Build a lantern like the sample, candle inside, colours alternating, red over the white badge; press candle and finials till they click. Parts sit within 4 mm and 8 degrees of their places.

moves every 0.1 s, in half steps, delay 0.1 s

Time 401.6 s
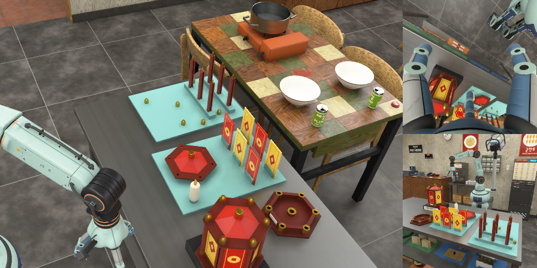C543 R463753412500600500451500587142t500418647i571541647m429541647e384672446

hold
R500494500
R502478500e500480500
R502460500500500498500e500458498
R503452503e498446498
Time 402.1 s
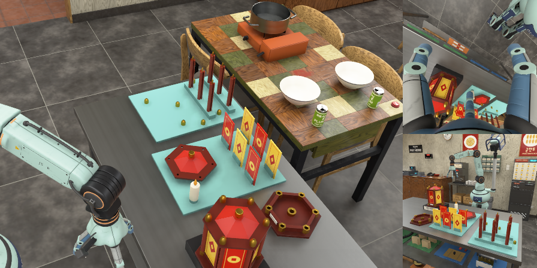C543 R463749412500600500451500587142t500418647i571541647m429541647e384671446

R503456503e501450496
R500466500e503454495
R497482497500500502500e503462495
R497498497
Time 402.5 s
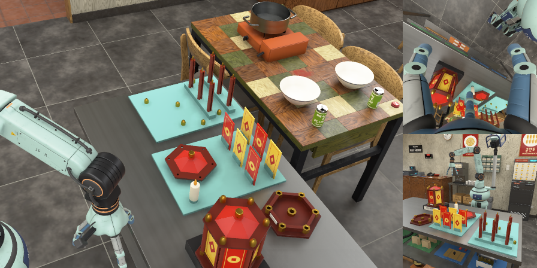C543 R463740413501600500451500587142t500418647i571541647m429541647e384660446

hold
hold
hold
hold
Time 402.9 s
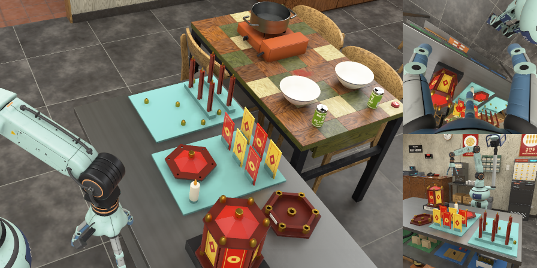C543 R462740412500600500451500587142t500418647i571541647m429541647e385657445

R500508518t500511500i491495500m509495500
R495520534t500512500i490494500m510494500
R488532555t500511500i491495500m509495500
R484542572t500507499i491495499m509495499
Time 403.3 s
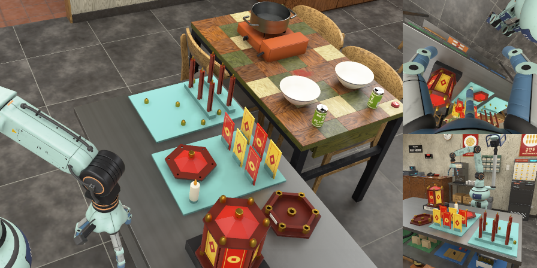C543 R462745419500600500450500587124t500430647i561535647m439535647e382657447

R482548582t500506500i491495500m509495500
R483550586t500505500i491495500m509495500
R483552586t500506500i490494500m510494500
R481552586t500507500i490494500m510494500
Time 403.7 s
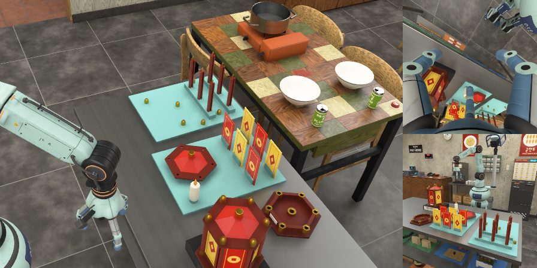C543 R458754436500600499450501587106t500436647i552530647m448530647e380656449

R481550586t500508500i490494500m510494500
R483552588502498500500t500508500i496498500m504498500
R483552586t500508500i496498500m504498500
R483552586t500508500i497498500m503498500
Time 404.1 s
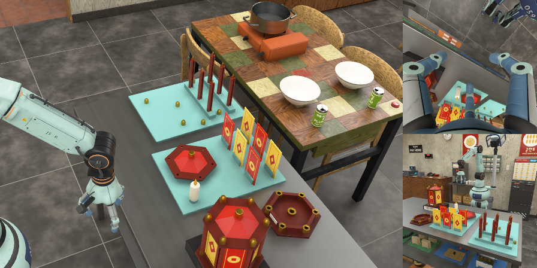C543 R454766455500600499450501586085t500446647i542524647m458524647e380657452

R483552586t500503500i499500500m501500500
R483552586t500506499i487492498m513492498
R483552586t500504500i499499500m501499500
R483550586502498498500t500510499i490494498m510494498
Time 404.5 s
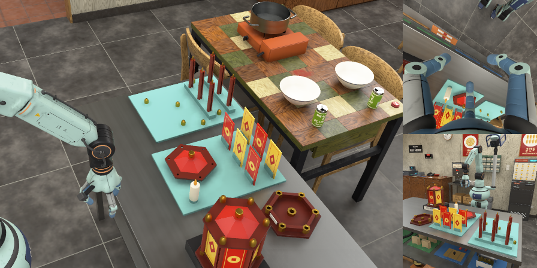C543 R450778474500600499450501586069t500453646i535520646m465520646e385658455

R484548582t500501500i505503500m495503500
R485546577
R489536561
R493526541
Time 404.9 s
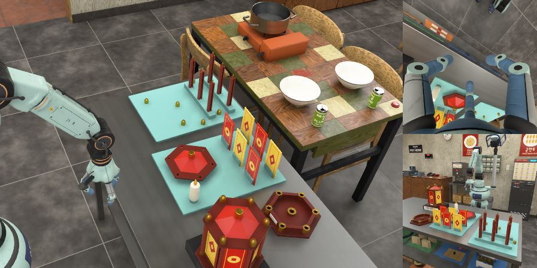C543 R446788492500600499449501586071t500456646i538522646m462522646e392661463

R498512520
hold
hold
hold
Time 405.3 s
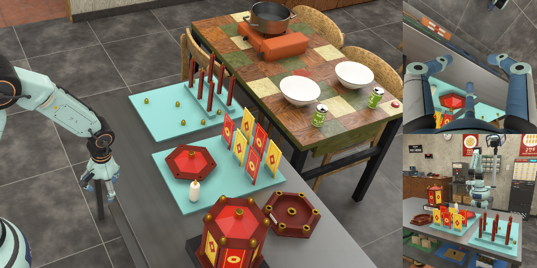C543 R445790495500600500449500586074t500455646i539522646m461522646e395663466

hold
B506499500
B516498499
B528496498
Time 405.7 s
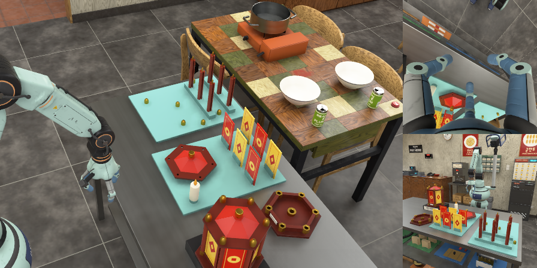C543 R446790496501600500449500586074t500455646i539522646m461522646e396663466

B538495498
B547494498
B554493497
B560492497
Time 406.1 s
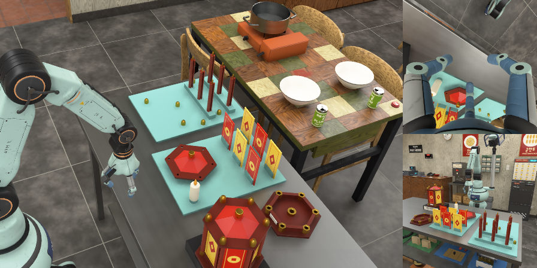C543 R464790502501600500450500586074t500455646i539522646m461522646e410662472

B563491497
B563491497
R498500500 B563491497
B560492497
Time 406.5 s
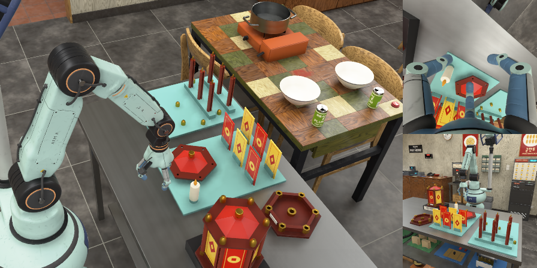C543 R491790511500600500450500587074t500455646i539522646m461522646e436662482

B555493497
B548493497
B541494498
B532496499
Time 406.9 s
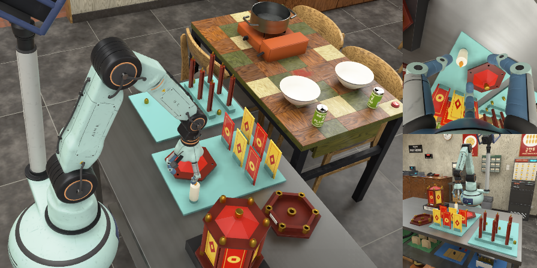C543 R514791519500600500451500587074t500455646i539522646m461522646e460662490

B521498499
B509499499
hold
hold
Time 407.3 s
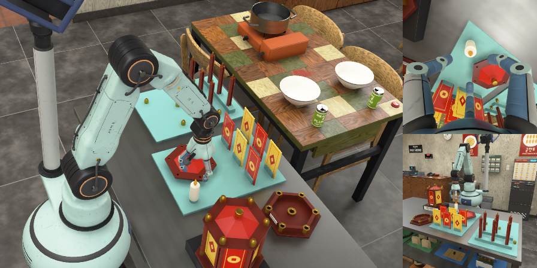C543 R521791522500600500451500587074t500455646i539522646m461522646e470663494

hold
hold
hold
hold
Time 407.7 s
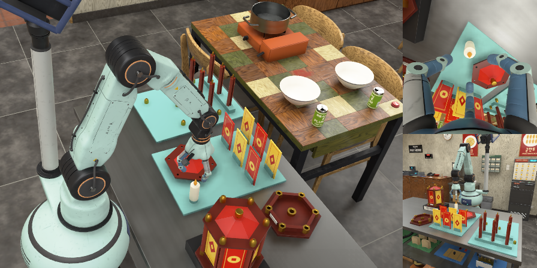C543 R520790521500600500451500587074t500455646i539522646m461522646e469663493

hold
R497518495t500505500i496498500m504498500
R496536491
R495554493t500505500
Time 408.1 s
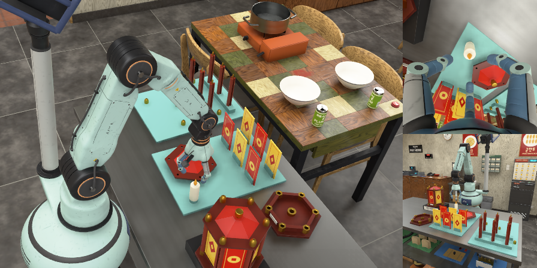C543 R520793521500600500451500587070t500458646i538522646m462522646e470663494

R496564497t500504500i496498500m504498500
R498564498t500504500i496498500m504498500
R500554500t500504500i496498500
R500540500t500504500i496498500m504498500
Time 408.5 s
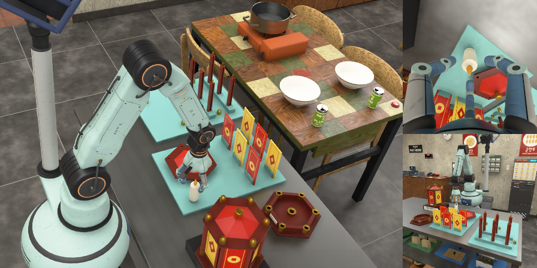C543 R519806520500600500451500587060t500463646i533519646m467519646e479668498

R500524500t500504500i496498500m504498500
R500510500t500504500i496498500m504498500
Rt500504500i497498500m503498500
Rt500504500i497498500m503498500
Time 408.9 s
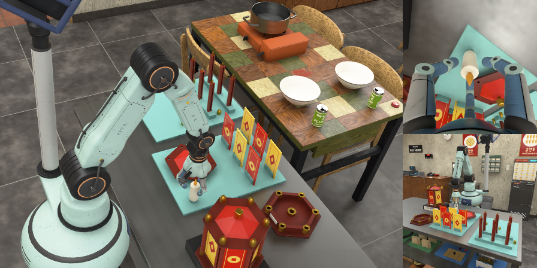C543 R520811520500600500451500587050t500468646i529517646m471517646e483671501

Rt500504500i497498500m503498500
Rt500504500i497498500m503498500
Rt500504500i497498500m503498500
Rt500504500i497498500m503498500
